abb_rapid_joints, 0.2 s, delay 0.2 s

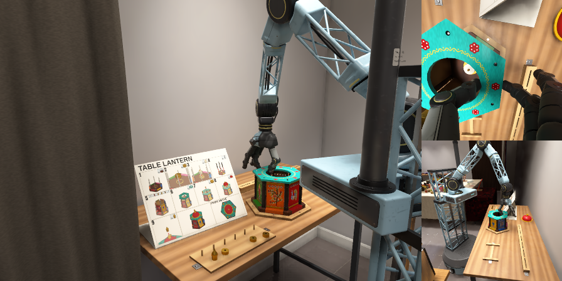R joints -34 39 -28 115 33 33 -42, 635 120 961, 0 0 -100, 91 42 0, 38, tips 0 -32 175, 30 95 176, 0 29 178, -30 101 174. Torso joints 602. Base. Camera -551 699 1377, 94 -26 -21, -27 -96 -2
MoveAbsJ [-34.2,39.4,-28.0,115.3,33.1,33.3,-41.7], vmax, fine, tool0;
g_MoveTo 38.3;
Set_thumb [0.0,-32.3,175.2];
Set_index [30.3,95.2,175.9];
Set_middle [0.0,29.2,177.6];
Set_ring [-30.3,101.4,174.3];
Set_torso [602.4];
Set_base [0.0,0.0,0.0];

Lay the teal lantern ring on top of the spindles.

MoveAbsJ [-34.0,39.8,-27.7,115.1,33.1,33.2,-41.6], vmax, fine, tool0;
g_MoveTo 23.7;
Set_thumb [0.0,-8.7,167.4];
Set_index [30.3,95.0,176.0];
Set_middle [0.0,-6.8,162.7];
Set_ring [-30.3,107.0,170.9];
Set_base [0.1,0.0,0.0];
